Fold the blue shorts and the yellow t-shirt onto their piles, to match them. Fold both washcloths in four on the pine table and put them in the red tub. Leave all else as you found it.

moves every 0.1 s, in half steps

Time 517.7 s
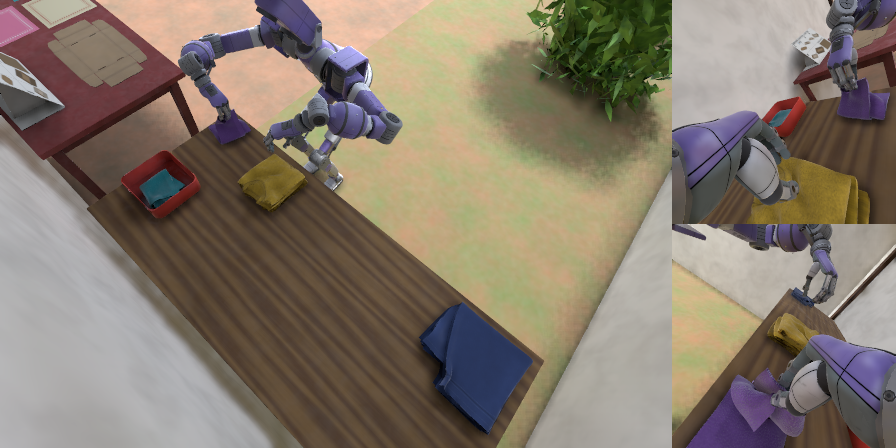C563 R398772508511599490570485430000t518538625i521553626m507552627r489543620e373758595 L458750455479598497597521511032t515476624i521430625m504429625r488429622e557740472

R485520514511500512500
R487522515513500512500e497486503
R486522513513500514500
R488524511513500514500
R490526512513498512500
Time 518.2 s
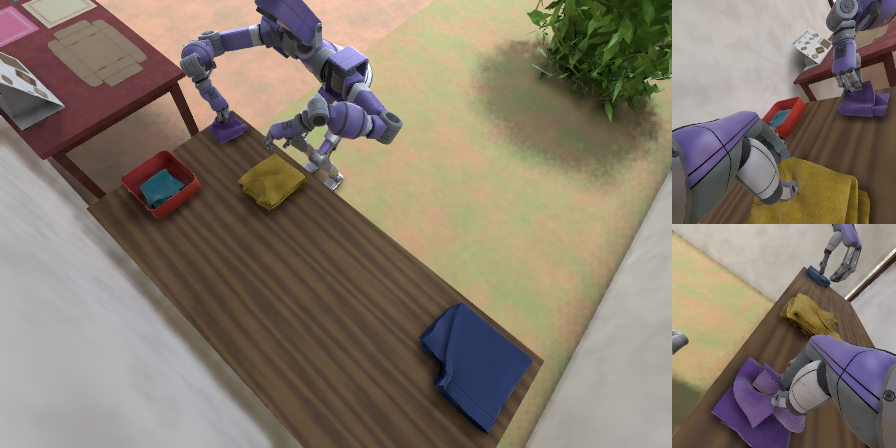C563 R394779512498600501571502429000t518537625i521553626m507552626r489543620e373756595 L458750455479598497597521511032t515476624i521430625m504429625r488429622e557740472

R491526510510498509500
R491526508508500509500
R494522507507500506500
R494514505505500504500
R498508501
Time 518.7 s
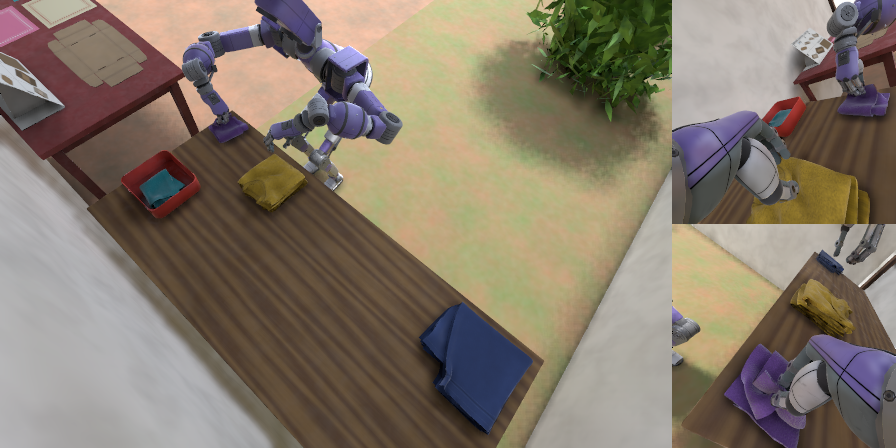C563 R391784514493599508570511430000t518537625i521553626m507552626r489543620e373757595 L458750455479598497597521511032t515476624i521430625m504429625r488429622e557740472

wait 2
R500500500
hold
R503494497
R506486493498500499500
R511478491496500499500
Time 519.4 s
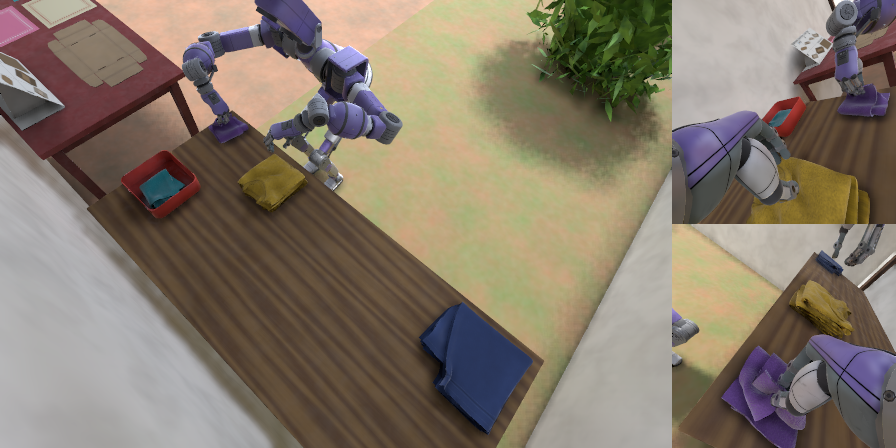C563 R392783513493600507571510430000t518537625i521553626m507552626r489543620e373756594 L458750455479598497597521511032t515476624i521430625m504429625r488429622e557740472

R514474487497502497500
R515476484497502497500
R517478484497500497500
R518478482495500496500
R518478482495500494500
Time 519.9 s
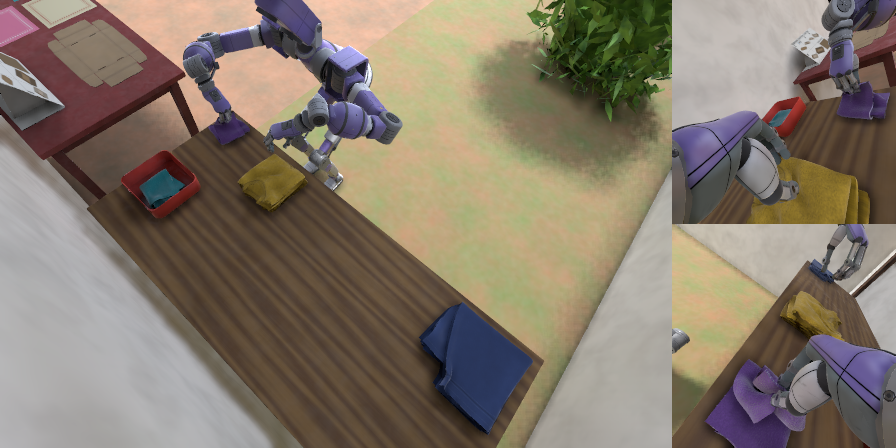C563 R397776509496600503570505429000t518537625i521553626m507552626r489543620e373754590 L458750455479598497597521511032t515476624i521430625m504429625r488429622e557740472

R520480481495500494500
R520482481495500496500
R523486480495500496500
R523490478495500496500e503494484
R526492476497500495500
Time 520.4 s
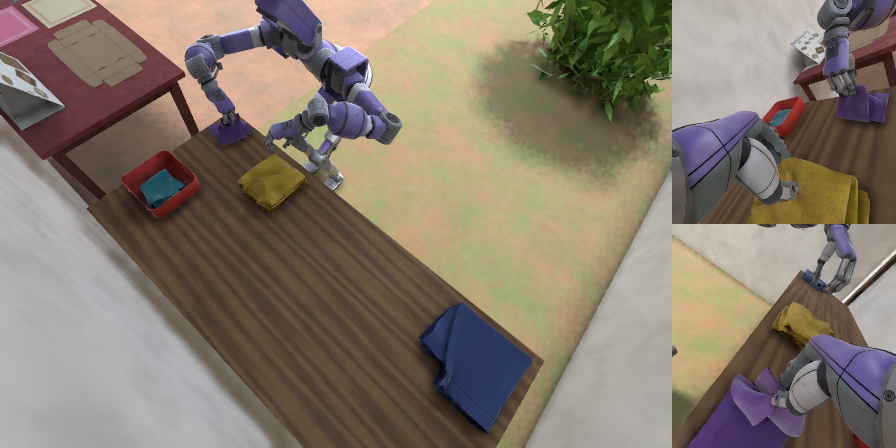C563 R403772503500600499570499429000t518537625i521553626m507552626r489543620e374753586 L458750455479598497597521511032t515476624i521430625m504429625r488429622e557740472

R526494476497500497500
R520504481500500500500
R515512486503500503500
R503512497505500506500
R489508509506500508500
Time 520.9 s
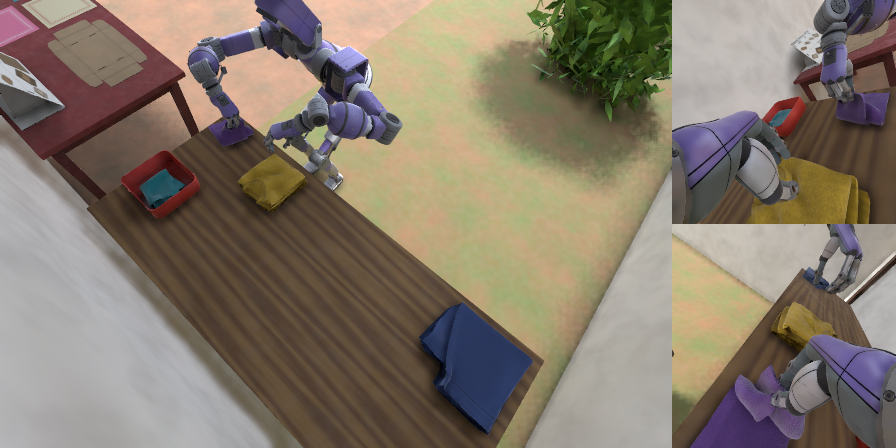C563 R407774500498600501570502429000t518537625i521553626m507552626r489543620e376753581 L458750455479598497597521511032t515476624i521430625m504429625r488429622e557740472

R480508519508500509500
R476510524508500507500
R476512524508500507500
R479514523508500509500
R480516519508500509500
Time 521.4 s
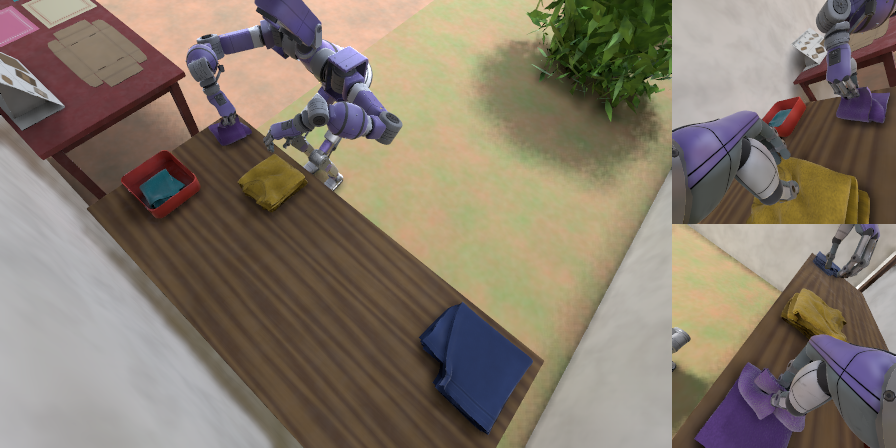C563 R400777506491599508570512429000t518537625i521553626m507552626r489543620e375752584 L458750455479598497597521511032t515476624i521430625m504429625r488429622e557740472

R480518519508500507500
R480518519507500506500
R482520518507500506500
R484524518507500506500
R485524516505500506500
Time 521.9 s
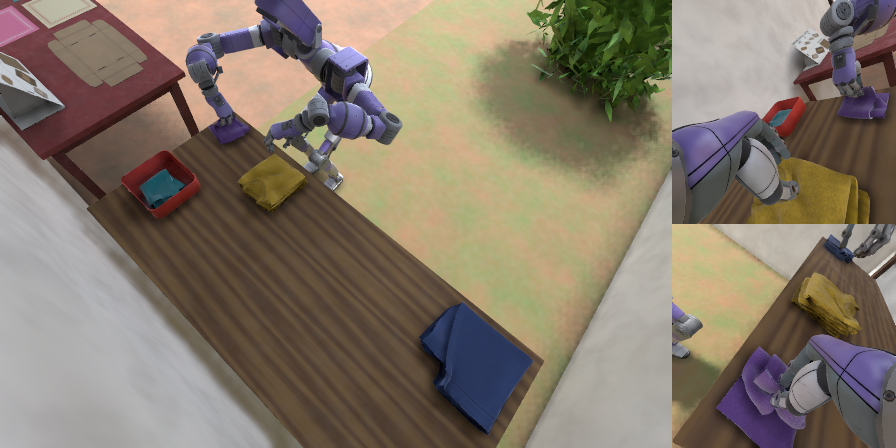C563 R395783511485598514569520430000t518537625i521552626m507552626r489543620e374753587 L458750455479598497597521511032t515476624i521430625m504429625r488429622e557740472

R488518511503500503500
R491512508503498503500
R495506503
hold
R500500500
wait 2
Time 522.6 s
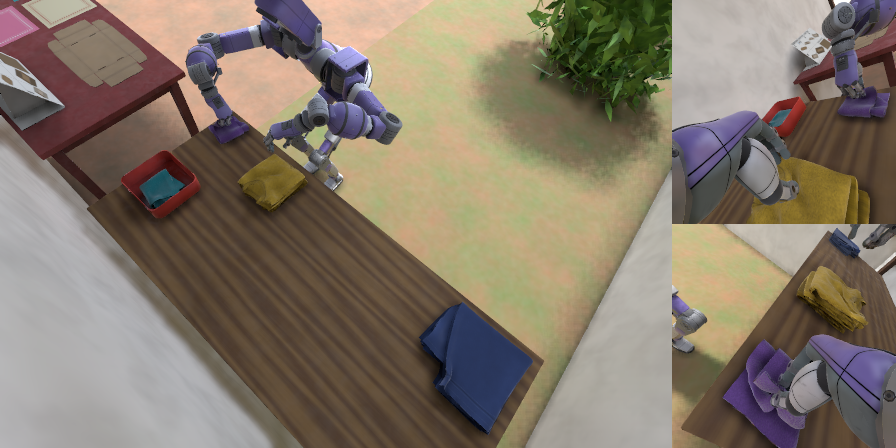C563 R393785513484597516569523431000t518537625i521552626m507552626r489543620e374754589 L458750455479598497597521511032t515476624i521430625m504429625r488429622e557740472

R502496499
R502490499e499490502
R505484497500502500500e499484496
R506482495
R508482494
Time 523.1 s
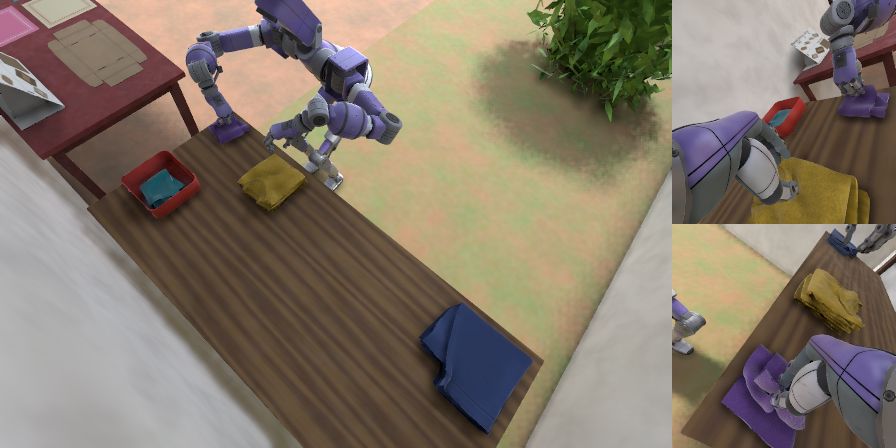C563 R395782512484597516568523431000t518537625i521552626m507552626r489543620e374752588 L458750455479598497597521511032t515476624i521430625m504429625r488429622e557740472

R509478492
R509480492
R509482492
R506486493
R506490495
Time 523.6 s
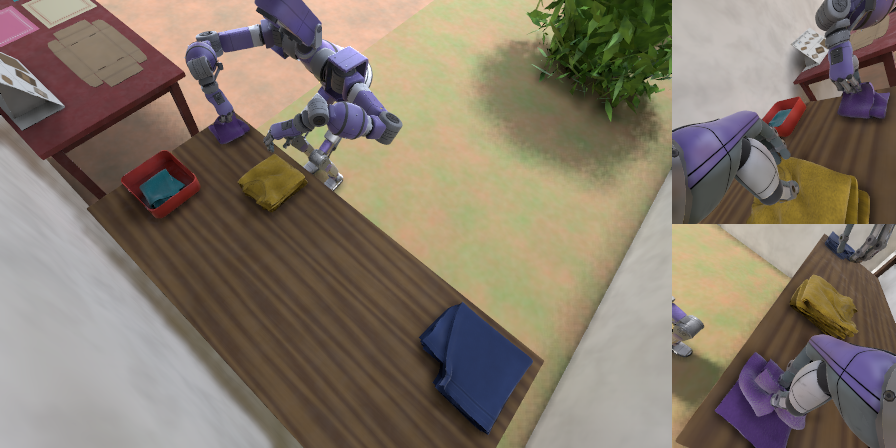C563 R397777510484597516568523431000t518537625i521552626m507552626r489543620e374749585 L458750455479598497597521511032t515476624i521430625m504429625r488429622e557740472

hold
hold
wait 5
R500500500495504496500
R498498501490508493500
R497498503484510489500
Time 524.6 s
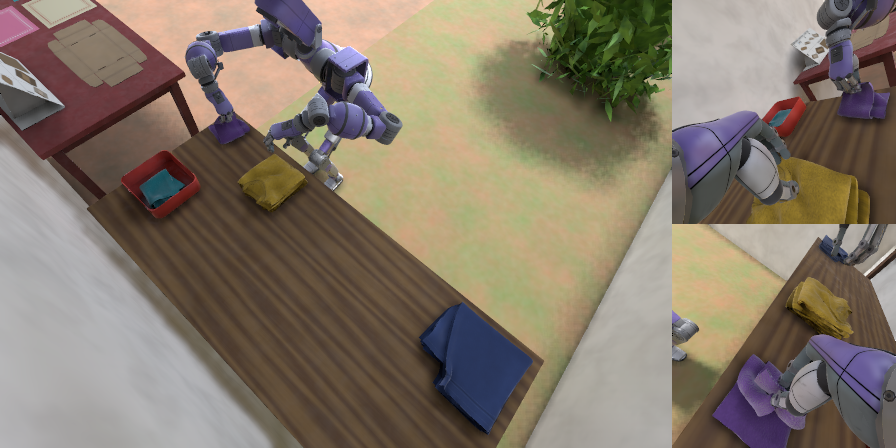C563 R397776510487598513567518428000t518537625i521552626m507552626r489543620e374750587 L458750455479598497597521511032t515476624i521430625m504429625r488429622e557740472

R497500503483514487500
R497502503481516486500
R497500503481516486500
R496500505481516486500
R496502505479514486500
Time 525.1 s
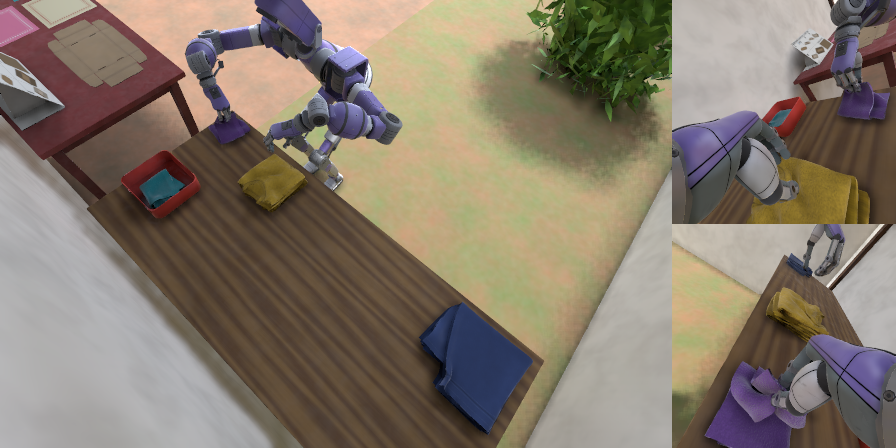C563 R397776510500600496557497418000t518537625i521553626m508552627r489543620e372756598 L458750455479598497597521511032t515476624i521430625m504429625r488429622e557740472

R496502505481514486500
R496502505481516486500
R497502503481516486500
R498504506481514486500e505512547
R498510508484514491500
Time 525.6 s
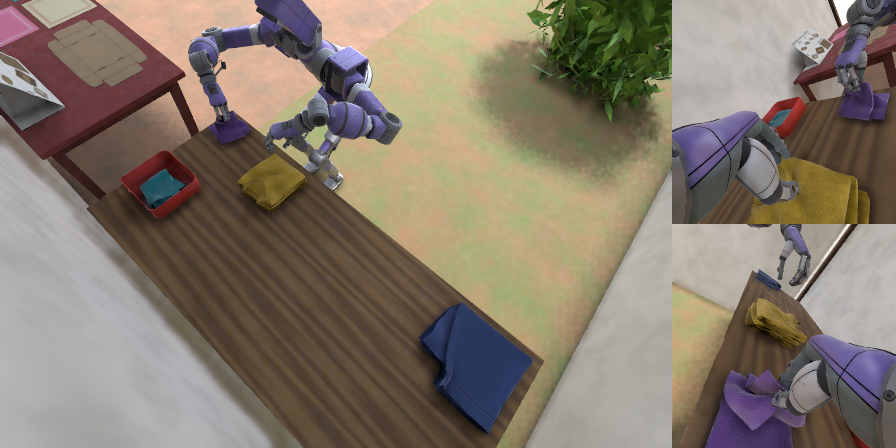C563 R396777511511597478543475413000t517538625i521553626m508553627r489543620e373761610 L458750455479598497597521511032t515476624i521430625m504429625r488429622e557740472

R496514507483514493500
R493520508483512493500
R493522508485512494500
R495520509489510495500
R496514505493508496500
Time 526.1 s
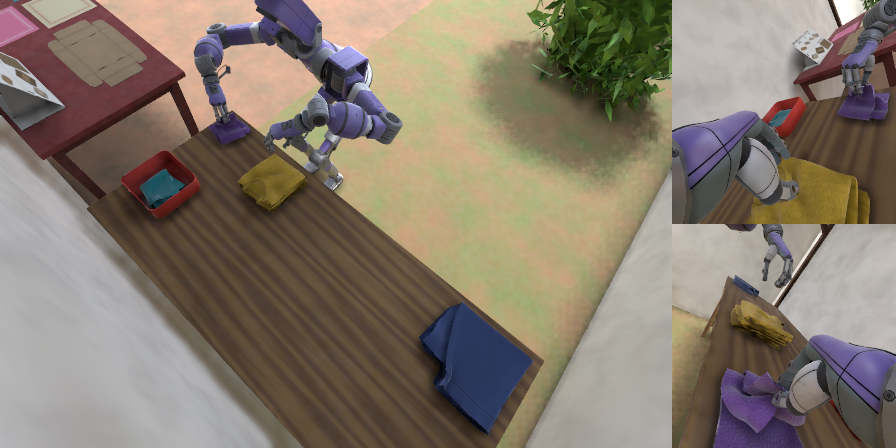C563 R395782513513592463531461413000t517538625i521553626m508553627r489543620e375765622 L458750455479598497597521511032t515476624i521430625m504429625r488429622e557740472

hold
R499502502498500499500
hold
R500500500
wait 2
R501500498
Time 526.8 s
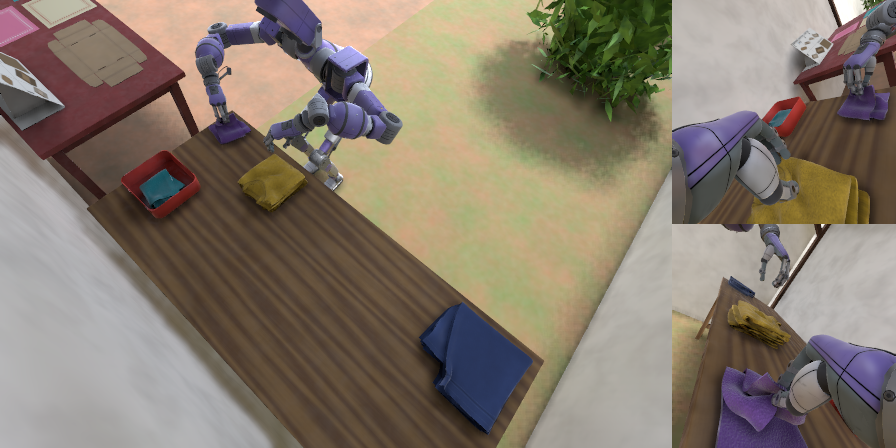C563 R395782513514591461529459414000t517538625i521553626m508553627r489543620e376766623 L458750455479598497597521511032t515476624i521430625m504429625r488429622e557740472

hold
hold
R498500499
hold
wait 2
R503494497504496501500
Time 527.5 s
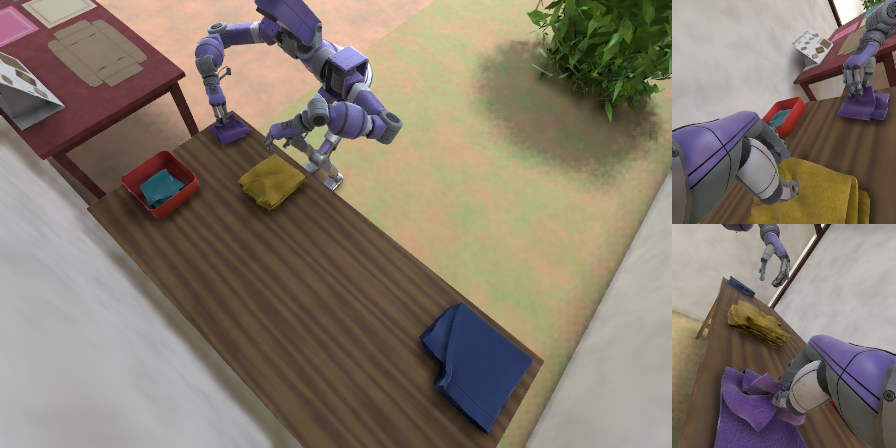C563 R395782512514591461529459414000t517538625i521553626m508553627r489543620e376766623 L458750455479598497597521511032t515476624i521430625m504429625r488429622e557740472

R504486493507490504500
R508480488511482505500
R513474483514476508500
R516472480516474509500
R519474477516474509500
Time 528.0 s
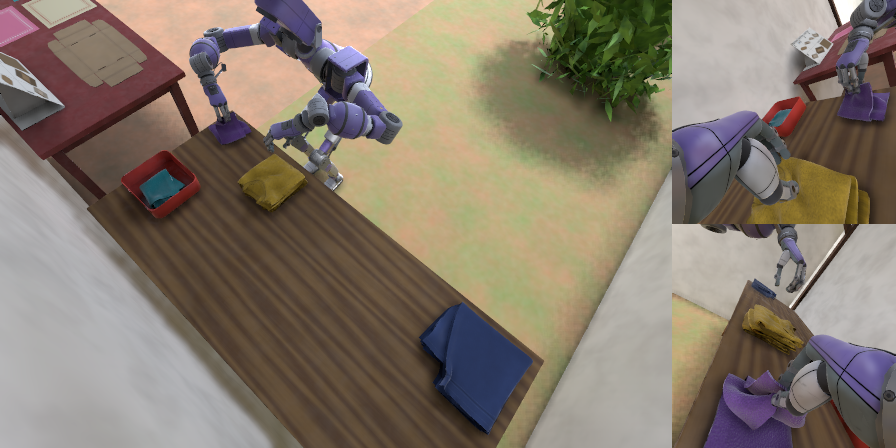C563 R397777509514596474546471416000t517538625i521553626m508553627r489543620e373763610 L458750455479598497597521511032t515476624i521430625m504429625r488429622e557740472

R524474474516476509500
R527472471516478511500
R532474463515478513500
R537476461515478513500
R537486459513482512500
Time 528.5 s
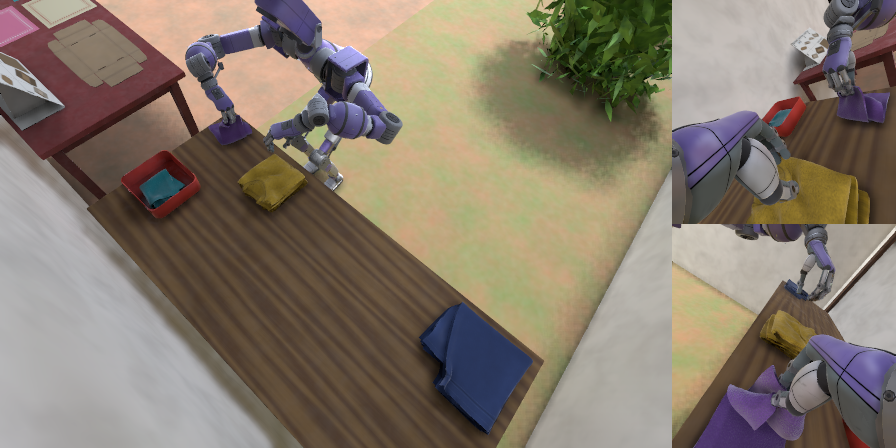C563 R405770501508599491566488426000t518538625i521553626m508552627r489543620e374756588 L458750455479598497597521511032t515476624i521430625m504429625r488429622e557740472

R537494459512488510500
R537506461510494509500e517476442
R539512461508498509500
R535516465508500509500
R534520464506502508500
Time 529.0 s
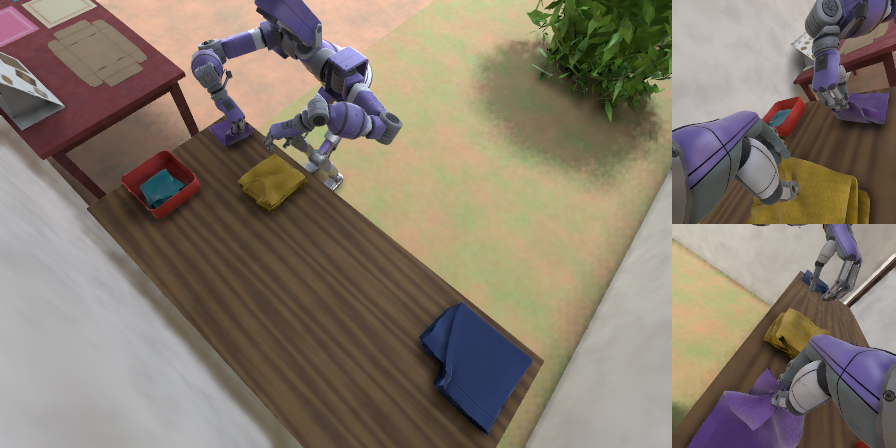C563 R415772491499600501571501429000t518538625i521553626m508552626r489543620e379750572 L458750455479598497597521511032t515476624i521430625m504429625r488429622e557740471

R531526467505502506500
R528532469503500503500
R527536473503500503500
R524538474
R522542475499500502500
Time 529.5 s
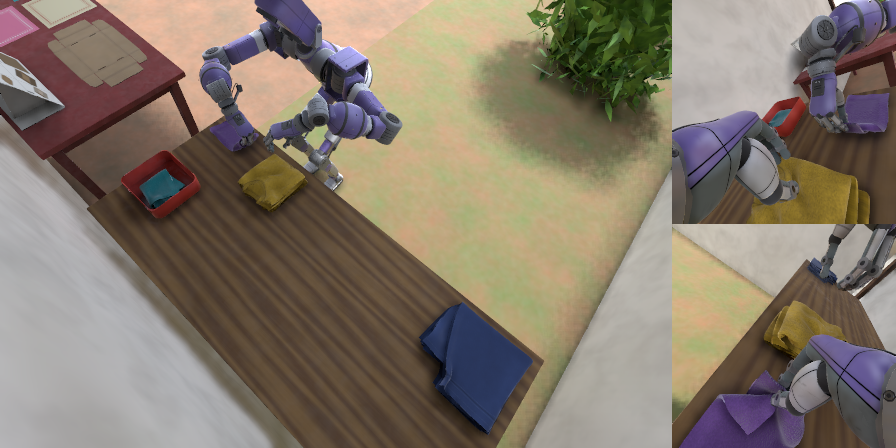C563 R422781483496600505570507429000t518538625i521553626m508552626r489543620e385752563 L458750455479598497597521511032t515476624i521430625m504429625r488429622e557740471

R519542478
R515534486
R509522490
R504512495
R500504500
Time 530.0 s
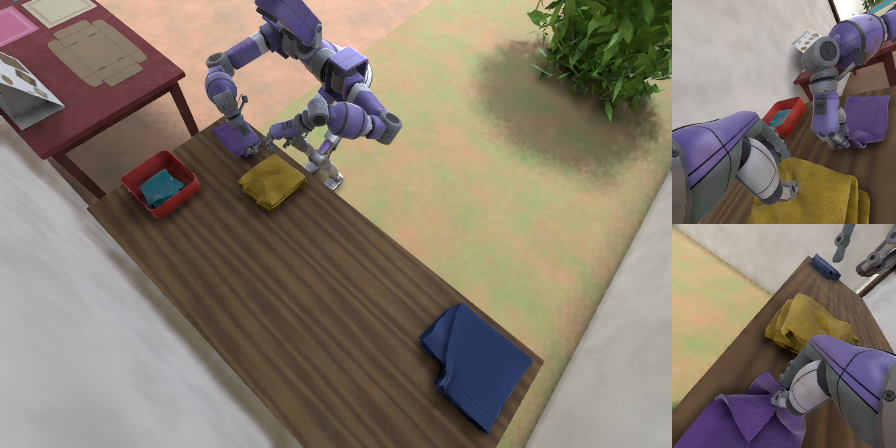C563 R426789479495600505570507429000t518538625i521553626m508552626r489543620e388756560 L458750455479598497597521511032t515476624i521430625m504429625r488429622e557740472

hold
hold
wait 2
R502500499502498501500t501530485i498482491m497490494r499503501
R503500497t499511494i500497497m497502497r499512502
R503498497t497489500i499514500m498512499r499522503
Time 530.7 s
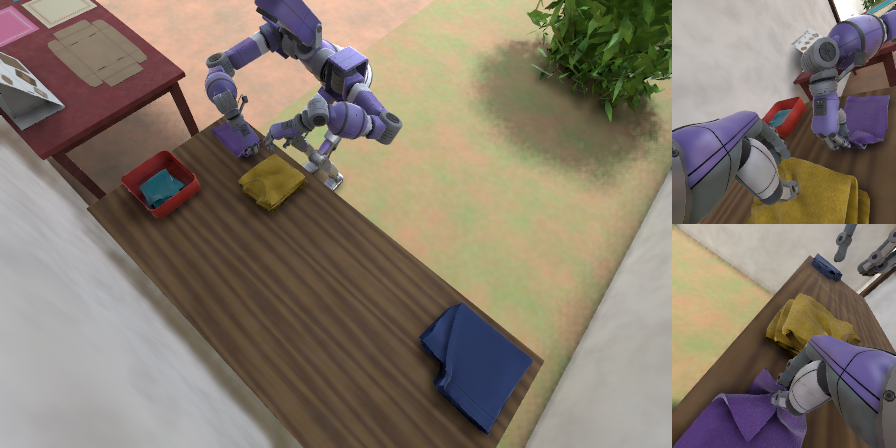C563 R426789479495600505570507429000t518538624i523554626m504552626r488547620e388756559 L458750455479598497597521511032t515476624i521430625m504429625r488429622e557740472

R505498497t497481500i499518500m500518500r499524502
R505496497t497479501i498519499m500516500r500515500
R503496497t499487500i499512499m500513500r500509499
R503494497t500496500i500505500m500506500r500506499
R503494497r500505500e501488496
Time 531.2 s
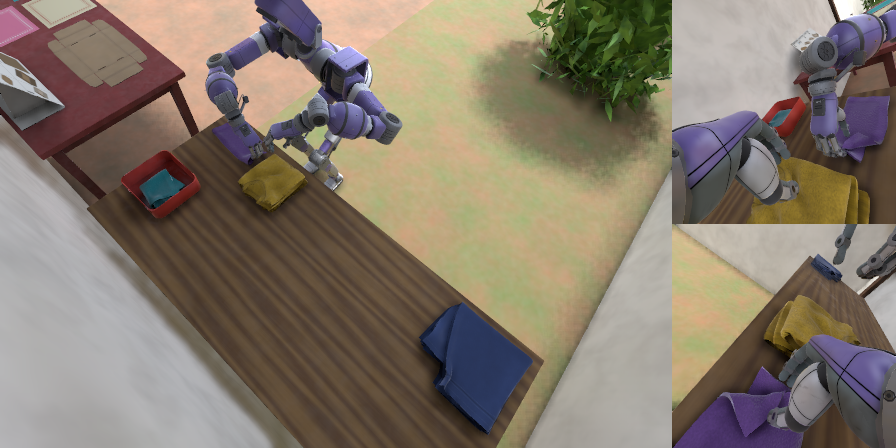C563 R427788478495600505571507430041t515518624i521575625m504574625r487572621e389756558 L458750455479598497597521511032t515476624i521430625m504429625r488429622e557740472

R503490497t500501500i500499500
R503488497t500501500i500499500
R503482497
R503478497
R503476497
